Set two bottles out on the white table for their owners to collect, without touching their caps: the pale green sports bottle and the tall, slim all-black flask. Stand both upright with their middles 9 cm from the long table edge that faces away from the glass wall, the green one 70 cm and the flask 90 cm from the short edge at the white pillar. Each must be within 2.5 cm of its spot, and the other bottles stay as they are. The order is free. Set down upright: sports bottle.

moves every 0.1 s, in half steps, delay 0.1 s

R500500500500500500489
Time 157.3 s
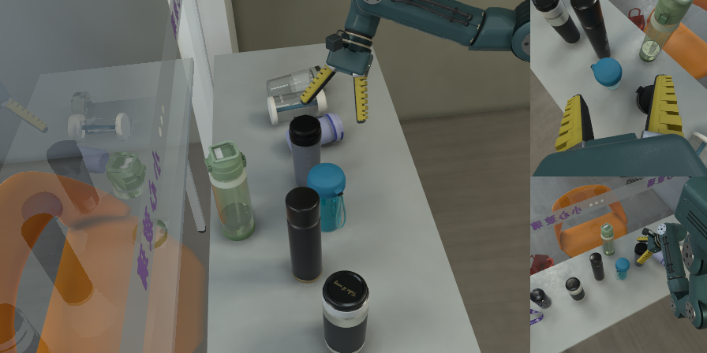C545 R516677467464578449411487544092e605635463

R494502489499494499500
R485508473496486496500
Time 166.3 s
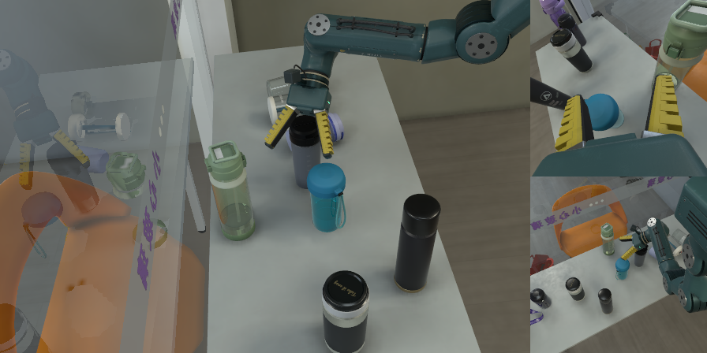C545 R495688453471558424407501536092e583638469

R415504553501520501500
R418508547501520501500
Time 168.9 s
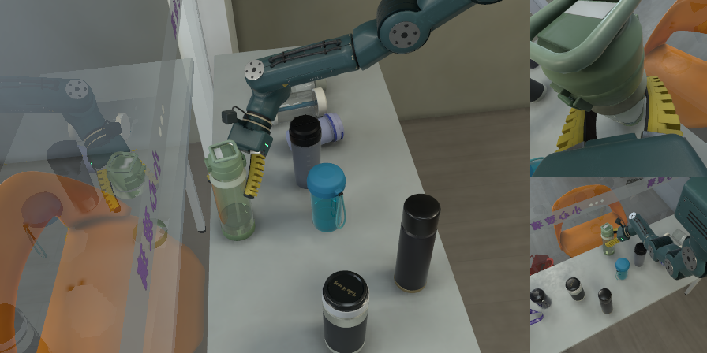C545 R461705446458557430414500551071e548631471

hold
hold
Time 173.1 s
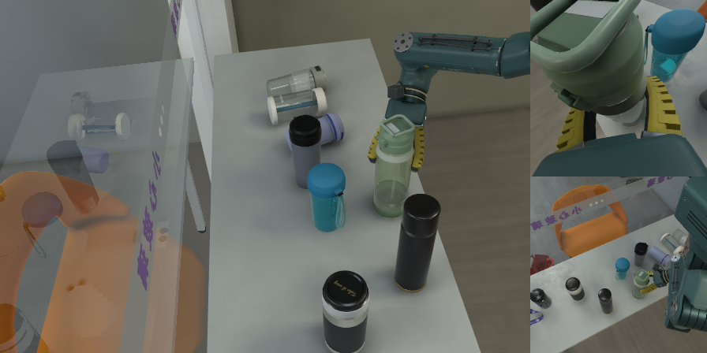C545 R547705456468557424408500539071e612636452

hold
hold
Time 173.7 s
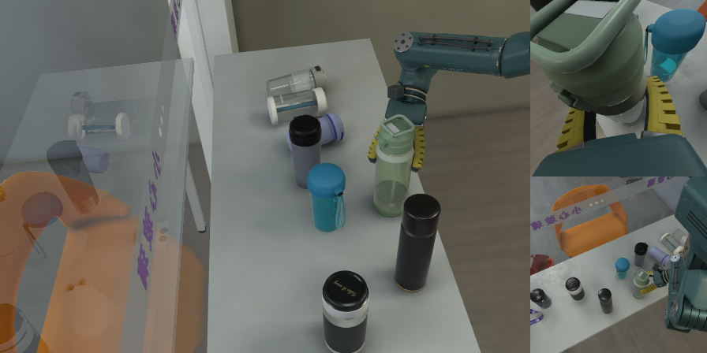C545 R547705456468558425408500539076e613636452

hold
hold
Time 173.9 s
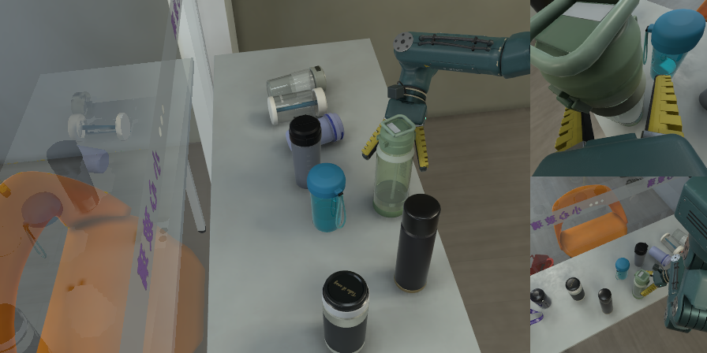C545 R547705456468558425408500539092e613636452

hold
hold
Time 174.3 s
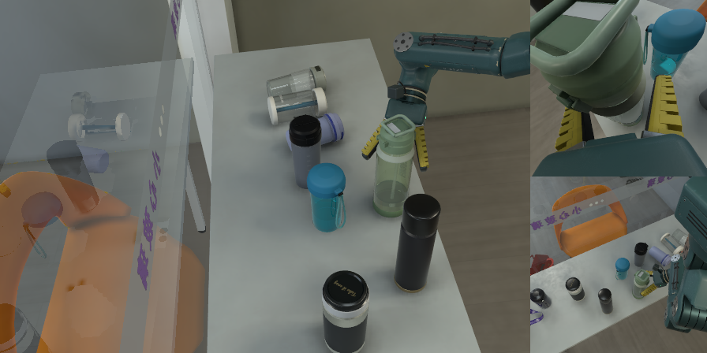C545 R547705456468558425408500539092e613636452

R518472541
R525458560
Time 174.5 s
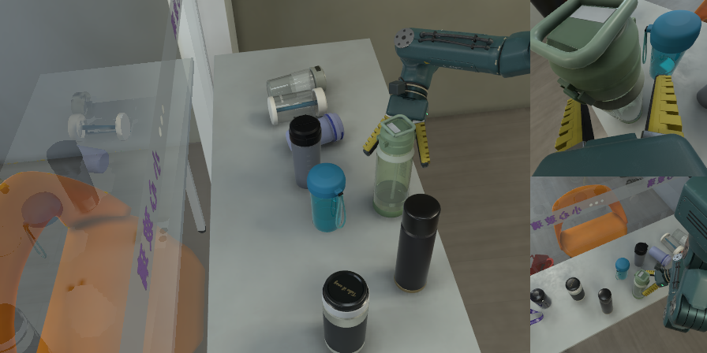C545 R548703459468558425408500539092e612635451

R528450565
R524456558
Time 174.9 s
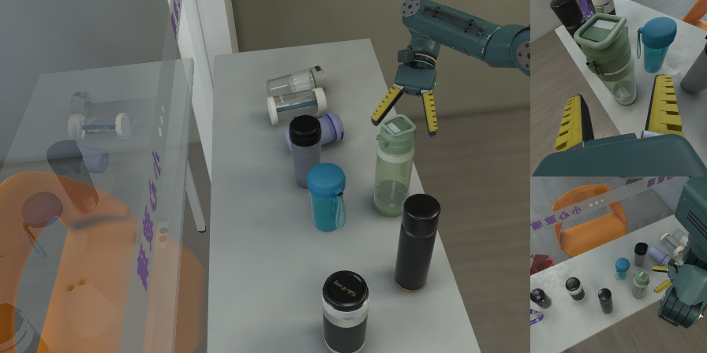C545 R554693472468558425408500539092e605635450

R514472537
R515474535
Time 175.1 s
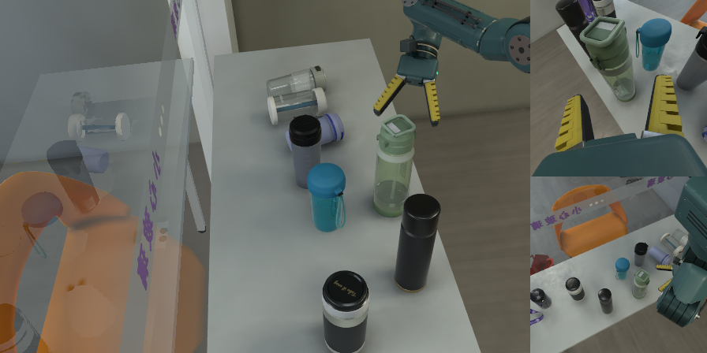C545 R555690476468558425408500539092e602634452

R513478527
Re487464521
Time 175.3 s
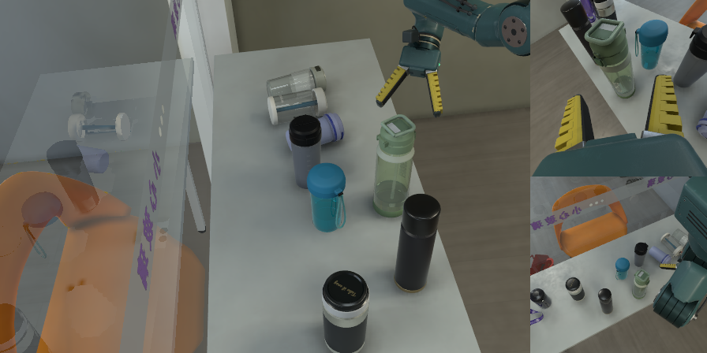C545 R557688480468557425408500539092e600627456

R501498501
Re497490508
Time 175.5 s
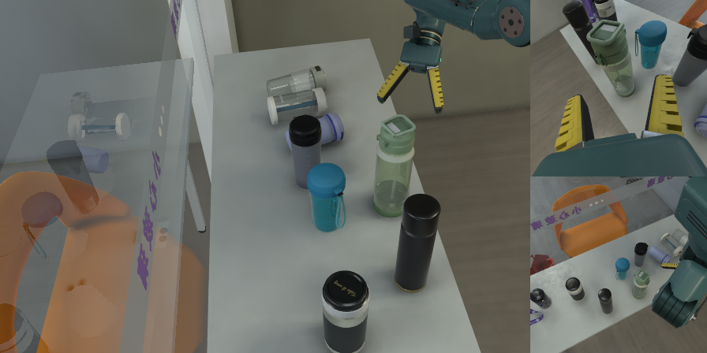C545 R558687481468557424408500539092e598624458

R499500501
hold
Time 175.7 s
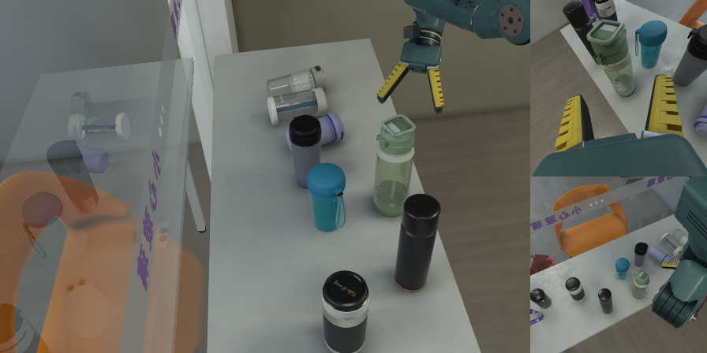C545 R558687481468557425408500539092e598623458

hold
hold
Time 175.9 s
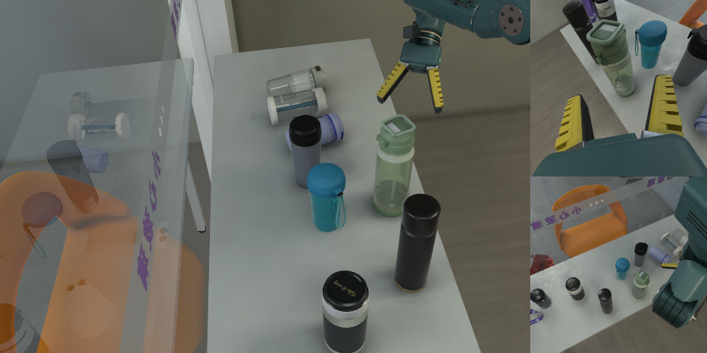C545 R557687481468557425408500539092e598623458

hold
hold
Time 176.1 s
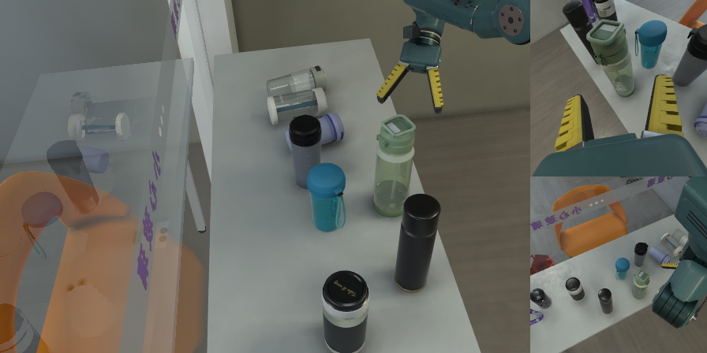C545 R557687481468558425408500539092e598623458

hold
hold
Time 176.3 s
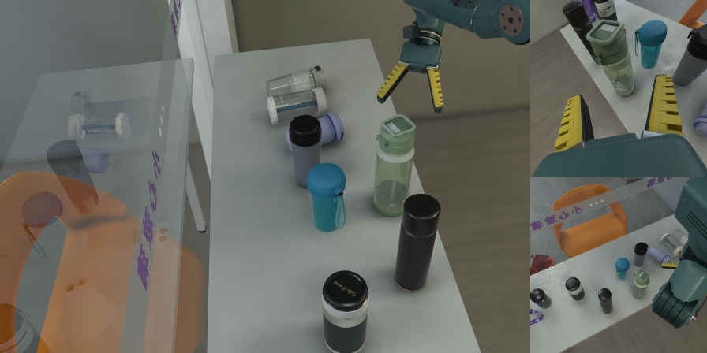C545 R557687481468558425408500539092e598623458

hold
hold
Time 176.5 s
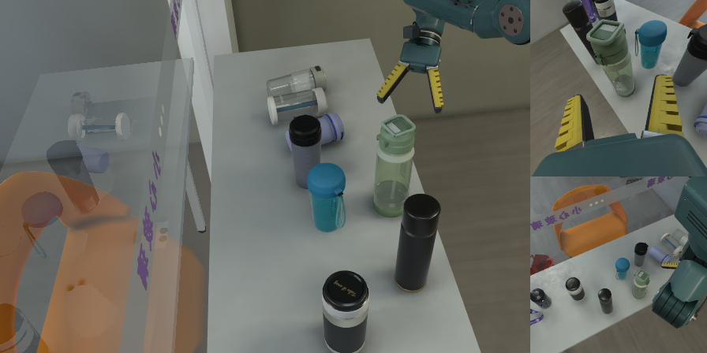C545 R557687481468558425408500539092e598623458

done
